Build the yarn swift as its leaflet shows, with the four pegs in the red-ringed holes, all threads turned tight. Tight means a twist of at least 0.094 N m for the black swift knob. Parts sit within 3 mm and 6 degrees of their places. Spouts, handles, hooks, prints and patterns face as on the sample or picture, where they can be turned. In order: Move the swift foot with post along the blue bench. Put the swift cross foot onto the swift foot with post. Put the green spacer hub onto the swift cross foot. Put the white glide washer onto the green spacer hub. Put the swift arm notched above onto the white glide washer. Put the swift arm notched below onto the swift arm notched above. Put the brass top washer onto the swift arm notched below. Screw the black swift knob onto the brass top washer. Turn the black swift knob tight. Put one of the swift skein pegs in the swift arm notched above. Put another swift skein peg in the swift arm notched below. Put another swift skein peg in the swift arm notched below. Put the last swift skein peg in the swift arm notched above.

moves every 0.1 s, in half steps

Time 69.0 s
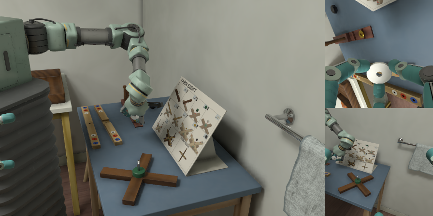C525 R418579392580507560553539425142t500418647i571541647m429541647e338634375 L476643538490574566550561439032t500524646i520489646m479488646e471566563

L507488372499500465500e543494384
L508490374491498465500i488507495e534492388
L507492379483498467500e523500412
L508494385474498471500e514504434
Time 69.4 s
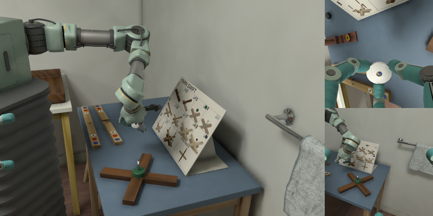C525 R418579391580507560553539425142t500418647i571541647m429541647e338634374 L478642517504578562561547437032t500524646i520489646m479488646e478564545

L508494391467496477500e509502454
L507496397460496481500e505504470
L507498403458494488500
L506500410455494495500
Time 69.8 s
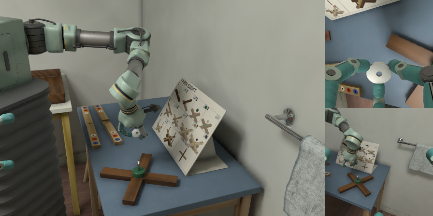C525 R418579392580507560553539425142t500418647i571541647m429541647e338634375 L480642500511589545567527430032t500524646i521489646m479488646e479565539

L508502418452494500500
L510504423452494504500
L509508430452494508500
L508510434455492511500
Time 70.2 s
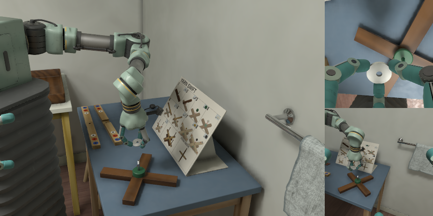C525 R418579392580507560553539425142t500418647i571541647m429541647e338634375 L482644486508598520569509428032t500524646i521489646m479488646e478571542

L506516443458494515500
L506520451464494513500
L504526468474496511500
L502526483
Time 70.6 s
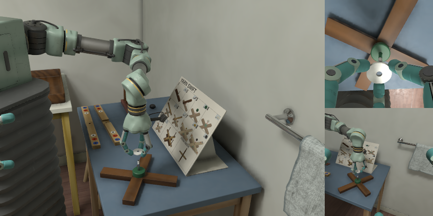C525 R418579392580507560553539425142t500418647i571541647m429541647e338634375 L483648478500600502571501430032t500524646i521489646m479488646e476578546

L499520494
hold
hold
hold
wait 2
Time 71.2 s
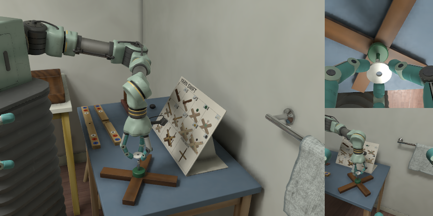C525 R418579392580507560553539425142t500418647i571541647m429541647e338634375 L483650477500600500571500430032t500524646i521489646m479488646e475580546

L499498502
Lt500488495i487506495m513509494
hold
L499498502
hold
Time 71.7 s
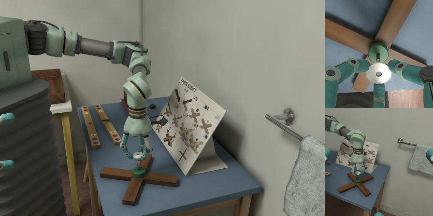C525 R418579392580507560553539425142t500418647i571541647m429541647e338634375 L483650477500600500571500430032t500524646i520488646m479488646e475580546

hold
L499508502
L499518504498500500500
L499526504
L501526504
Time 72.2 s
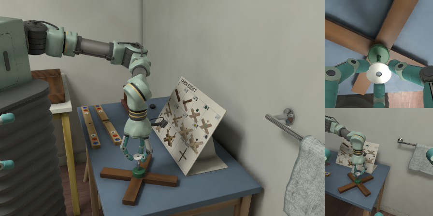C525 R418579392580507560553539425142t500418647i571541647m429541647e338634375 L483652478500600500571500430032t500524646i520488646m479488646e475581547

L499522502t500489496i487508494
L498516500
L498510500
hold
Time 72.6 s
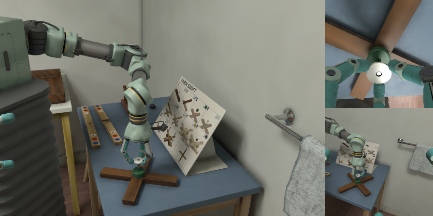C525 R418579392580507560553539425142t500418647i571541647m429541647e338634375 L483656478500600500571500430032t500524646i520488646m479488646e474583547

hold
hold
hold
L498508500
L498518500
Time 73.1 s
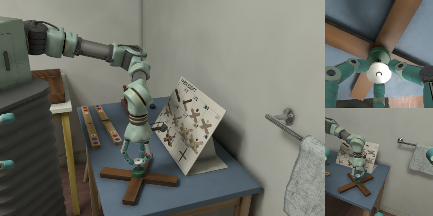C525 R418579392580507560553539425142t500418647i571541647m429541647e338634375 L483656478500600500571500430032t500524646i520488646m479488646e474584546

L498528500
L498530500
L498526500
L499520502t500492497i490506496m510507496
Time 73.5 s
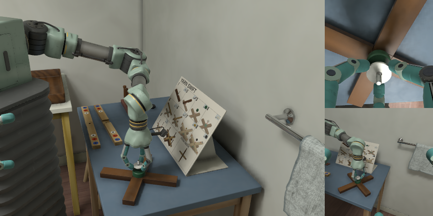C525 R418579392580507560553539425142t500418647i571541647m429541647e338634375 L483661478499600500571500430032t500524646i520488646m479488646e474587546

Lt500497499i497502499m504502499
Lt500501500i501500500m499500500
L498500500t500502500i502499500m498499500
Lt500503500i503498500m497499500
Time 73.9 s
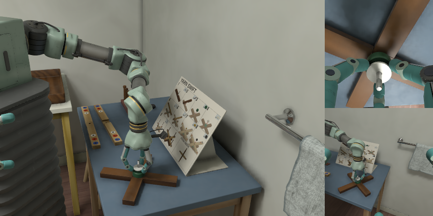C525 R418579392580507560553539425142t500418647i571541647m429541647e338634375 L483663478500600500571500430036t500526647i522487647m477487647e473587546

Lt500504500i503498500m497498500
Li504498500
hold
Lt500501500m499499500
hold
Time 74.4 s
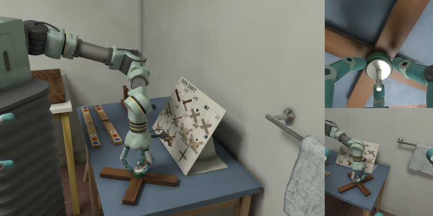C525 R418579392580507560553539425142t500418647i571541647m429541647e338634375 L483663478500600500571500430045t500530647i527485647m474485647e473588546

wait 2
L499480502t500508500i507496500m493496500
L499460502t500511500i509494500m491495500
L496432507505498497500
L493418512511496495500
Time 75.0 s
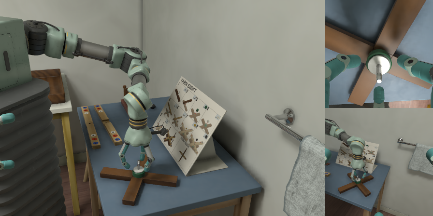C525 R418579392580507560553539425142t500418647i571541647m429541647e338634375 L483658478500600500571500430063t500540647i534480647m466481647e474585546

L485428524522492490500
L480450534532486486500
L476470543539484482500
L475480548540482480500
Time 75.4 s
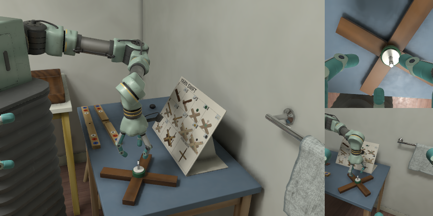C525 R418579392580507560553539425142t500418647i571541647m429541647e338634375 L481649483506599515576505435066t500541647i536479647m465480647e477577543

L472484552540480480500
L471488557541478481500
L468490562539476482500e510470458
L468490568539476482500e510462456
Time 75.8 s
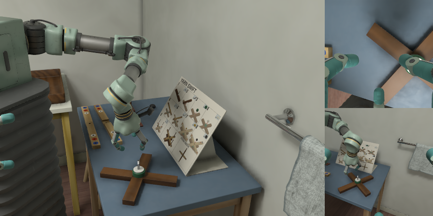C525 R418579392580507560553539425142t500418647i571541647m429541647e338634375 L476647493513591538584510446066t500541647i536479647m465480647e479572536

L465492575537474484500e508464465
L463492582534472487500e503478481
L461496590531468490500e500494508
L457496600525466494500e496504534
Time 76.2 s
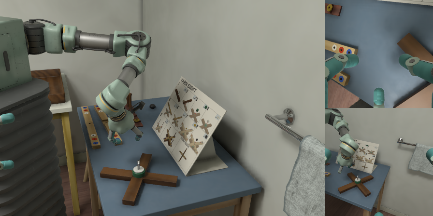C525 R418579391580507560553539425142t500418647i571541647m429541647e338634375 L470645506513581558592512462066t500541647i536479647m465480647e479568533

L455498606516462496500
L454500611508460500500
L454500613502460501500
L454502613499460502500
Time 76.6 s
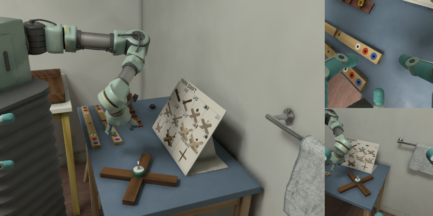C525 R418579392580507560553539425142t500418647i571541647m429541647e338634374 L463645523500576565598513484066t500541647i536479647m465480647e477569547

L454504611495460503500
L455506608488460503500
L456506602482462501500
L458506597475464498500
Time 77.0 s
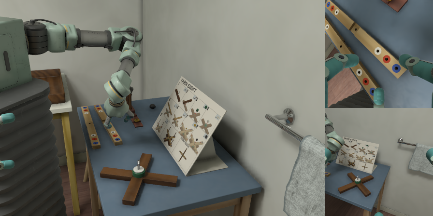C525 R418579392580507560553539425142t500418647i571541647m429541647e338634374 L455647541485580559599514505066t500541647i536479647m465480647e467570570

L461508590470468495500
L464508585467470492500
L466510579464474488500
L466510577463474485500
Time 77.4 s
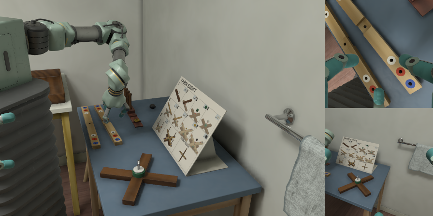C525 R418579392580507560553539425142t500418647i571541647m429541647e339634374 L449649555479589540597513520066t500541647i536479647m465480647e448567594

L468510570464476480500
L470512567464478478500
L472516563465480474500
L471520559465480474500
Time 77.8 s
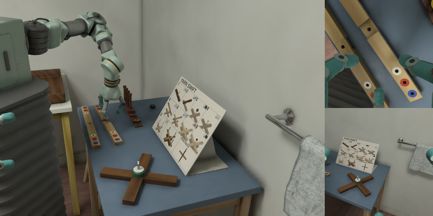C525 R418579392580507560553539425142t500418647i571541647m429541647e339634374 L444651566486597518595507531066t500541647i536479647m465480647e423561609

L475528550466482473500
L479534540471486476500
L486538526482492484500
L493534512
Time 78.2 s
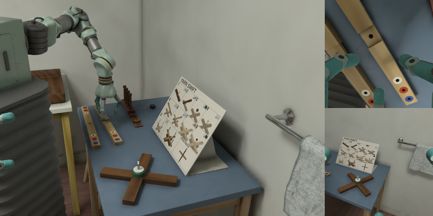C525 R418579392580507560553539425142t500418647i571541647m429541647e339634374 L441657573499600501592501538066t500541647i536479647m465480647e404558615

L497524503
hold
hold
hold
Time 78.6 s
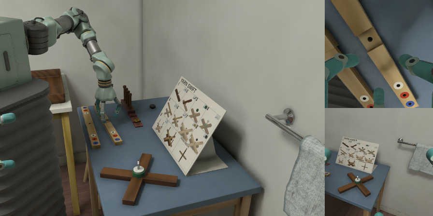C525 R419579392580507560553539425142t500418647i571541647m429541647e339634374 L441660573500600500592500539066t500541647i536479647m465480647e404558615

hold
hold
hold
L500498498
hold
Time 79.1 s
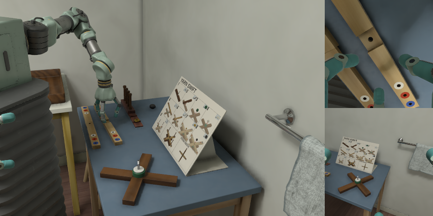C525 R418579392580507560553539425142t500418647i571541647m429541647e339634374 L441660573500600500592500539066t500541647i536479647m465480647e404558615

hold
hold
L494512500
L492530500500498498500
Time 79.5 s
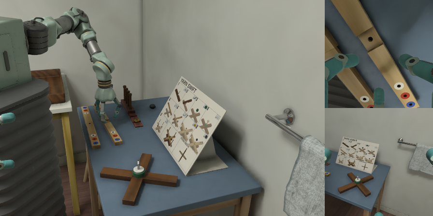C525 R418579392580507560553539425142t500418647i571541647m429541647e339634374 L440662573500600500592500539066t500541647i536479647m465480647e404559615

L492548500
L494558501e553512489
L496552501e558508485
L496540501e552504487
